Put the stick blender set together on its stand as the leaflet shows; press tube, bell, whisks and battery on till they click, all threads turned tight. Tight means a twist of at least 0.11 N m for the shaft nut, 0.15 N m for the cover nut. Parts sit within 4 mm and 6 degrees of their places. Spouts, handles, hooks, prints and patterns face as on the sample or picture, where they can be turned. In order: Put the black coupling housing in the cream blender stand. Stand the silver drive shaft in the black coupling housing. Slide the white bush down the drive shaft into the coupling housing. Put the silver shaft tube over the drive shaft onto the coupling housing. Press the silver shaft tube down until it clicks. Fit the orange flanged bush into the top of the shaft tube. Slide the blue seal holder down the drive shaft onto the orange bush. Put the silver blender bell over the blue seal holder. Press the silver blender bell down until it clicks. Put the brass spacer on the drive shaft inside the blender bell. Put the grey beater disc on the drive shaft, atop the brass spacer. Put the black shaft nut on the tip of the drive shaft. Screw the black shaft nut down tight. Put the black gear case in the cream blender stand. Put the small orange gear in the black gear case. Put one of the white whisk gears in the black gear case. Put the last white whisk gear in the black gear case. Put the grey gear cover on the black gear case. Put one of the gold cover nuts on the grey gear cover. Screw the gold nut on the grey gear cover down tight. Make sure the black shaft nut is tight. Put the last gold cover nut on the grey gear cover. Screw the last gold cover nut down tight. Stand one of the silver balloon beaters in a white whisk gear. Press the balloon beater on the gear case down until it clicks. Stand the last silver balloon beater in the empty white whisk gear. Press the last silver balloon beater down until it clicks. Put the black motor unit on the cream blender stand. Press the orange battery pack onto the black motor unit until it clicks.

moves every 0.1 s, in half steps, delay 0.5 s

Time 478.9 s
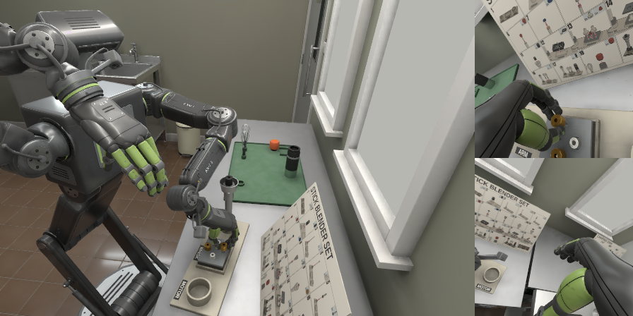C531 R455569352499600500592501460096t515488623i521606624m504606625r487607622l472604602e358524344 L491662396498600504406500467014t515468624i524438625m506439625r490458556l478459551e489592456

hold
hold
L500502503494506500500
L501502504492512500500
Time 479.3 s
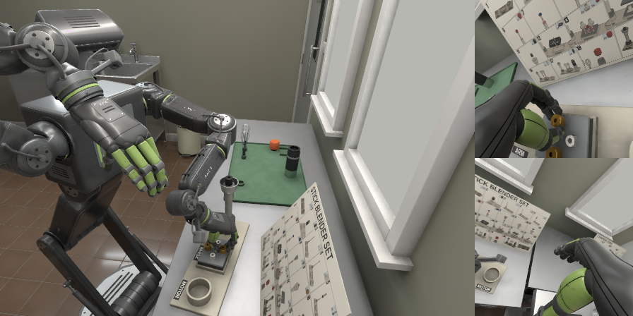C531 R455570352499600500592501460096t515488623i521606624m504606625r487607622l472604602e358524344 L491664396498600504406500467014t515468624i524438625m506439625r490458556l478459551e489595456

L500502506494520500500
L500502503497532500500
L500502503500554500500
L500502503500576500500e524474552
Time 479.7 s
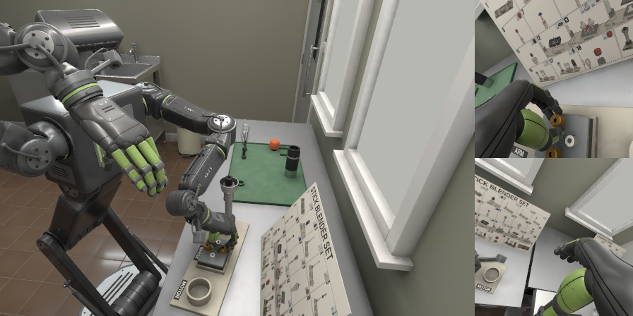C531 R455570352499600500592501460096t515488623i521606624m504606625r487607622l472604602e358524344 L491664396499600502405499468014t515468624i524438625m506439625r490458556l478459551e490595457

L500502503499584501500
L500502503499586501500e521474564
L500502503500588500500
L499502504500584500500
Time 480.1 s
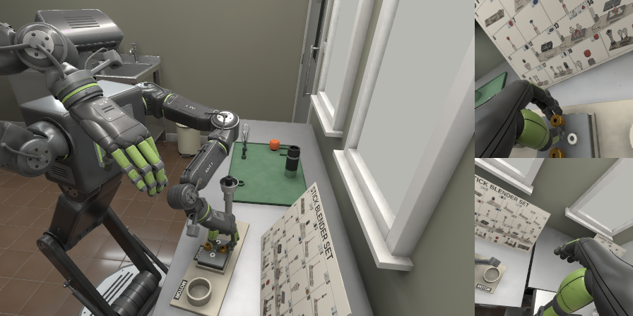C531 R455570352499600500592501460096t515488623i521606624m504606625r487607622l472604602e358524344 L491664396499600500400499493014t515468624i524439625m506439625r490458556l478459551e493593463

L499500504497564500500e509480542
L499500504497542500500t501493498i500502499m500503499
L500500503500520500500t500498500i500501500m500501500
Lt500501500i500499500m500499500
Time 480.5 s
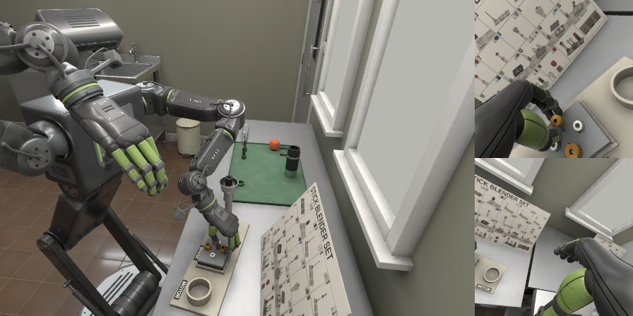C531 R455569352499600500592501460096t515488623i521606624m504606625r487607622l472604602e358524344 L491664396498600500416498554014t515468624i523439625m506439625r490458556l478459551e498587477

L499502501500502500500t499503500i500497500m500497500
Lt499503500i500496500m500496500
hold
Lt500502500m500498500r500501501l500501501
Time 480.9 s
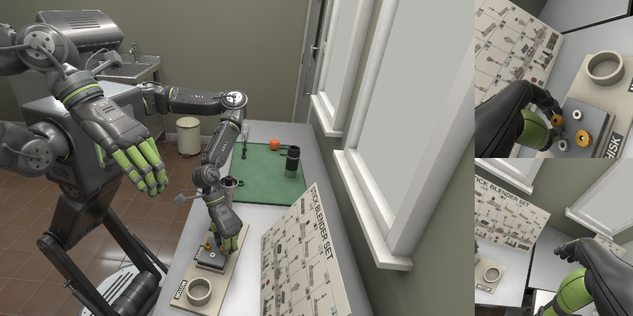C531 R455570352499600500592501460096t515488623i521606624m504606625r487607622l472604602e358525344 L491664396498600500439499579015t516468624i524438625m506439625r490458556l478459551e499584483

Lm500498500r500501504l500501504
L499494504l500501503
L500482503r500501507l501501506
L499472501t500494500i500504500m500504500r500501507l501501505
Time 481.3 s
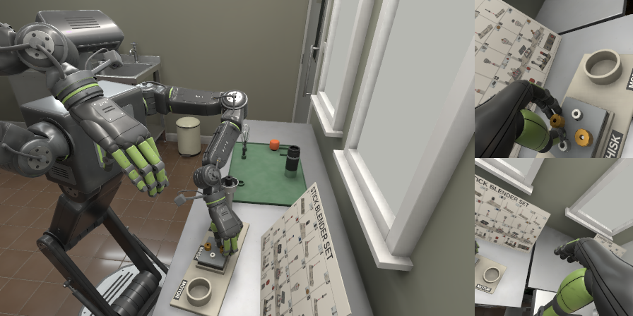C531 R455570352499600500592501460096t515488623i521606624m504606625r487607622l472604602e357524344 L491665396498600500439499580022t515472625i524434625m506435625r490458556l478459551e499584483

L499474501
L499484504t500495500i500504500r500500502
L500490503t500498499i500501500m500501500
L499496501t501494498i499503499m500502499r500500498l501500499
L499498501t500499500i500501500m500500501r501500500l501500500
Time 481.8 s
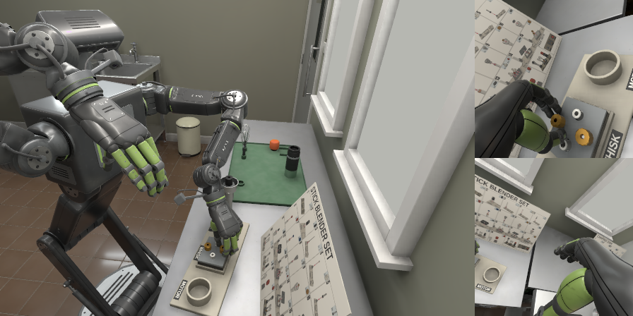C531 R455570352499600500592501460096t515488623i521606624m504606625r487607622l472604602e357524344 L491663396498600500439499579024t515473624i524434625m506434625r490460563l478460557e499582484

Lt500496499i500502499m500502499r500500499l500500499
Lt499499501i500503501m500503501r500500501l500500501
Lm500504501
Lt500499501i500503501m500503501
